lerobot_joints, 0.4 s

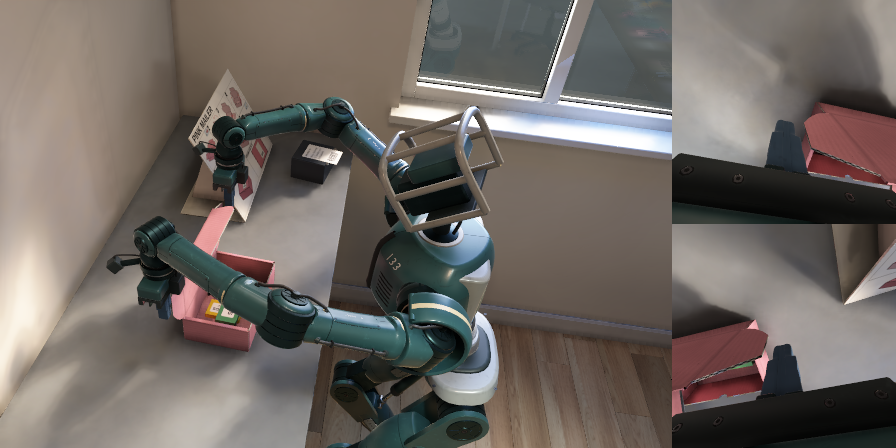R joints 118 33 -106 77 112 -94 47, 530 -199 1032, 1 0 -100, -11 -99 0, 0. L joints 117 21 -114 56 -62 93 -156, 584 185 1030, 0 0 -100, -11 -99 0, 0. Torso joints 311. Base. Camera 245 1042 2031, 1 -77 -64, -99 -8 9
{"right_j1.pos": 117.8, "right_j2.pos": 33.0, "right_j3.pos": -106.4, "right_j4.pos": 76.7, "right_j5.pos": 112.2, "right_j6.pos": -94.4, "right_j7.pos": 47.3, "right_grip.pos": 0, "left_j1.pos": 116.6, "left_j2.pos": 20.7, "left_j3.pos": -113.8, "left_j4.pos": 56.0, "left_j5.pos": -62.2, "left_j6.pos": 93.4, "left_j7.pos": -155.5, "left_grip.pos": 0, "t1.pos": 310.9, "forward.pos": 0.0, "left.pos": 0.0, "turn_left.pos": 0.0}

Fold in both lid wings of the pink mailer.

{"right_j1.pos": 116.5, "right_j2.pos": 31.8, "right_j3.pos": -106.4, "right_j4.pos": 72.6, "right_j5.pos": 111.6, "right_j6.pos": -94.8, "right_j7.pos": 44.6, "right_grip.pos": 0, "left_j1.pos": 116.6, "left_j2.pos": 20.6, "left_j3.pos": -113.8, "left_j4.pos": 55.8, "left_j5.pos": -62.2, "left_j6.pos": 93.4, "left_j7.pos": -155.6, "left_grip.pos": 0, "t1.pos": 310.9, "forward.pos": 0.0, "left.pos": 0.1, "turn_left.pos": 0.0}
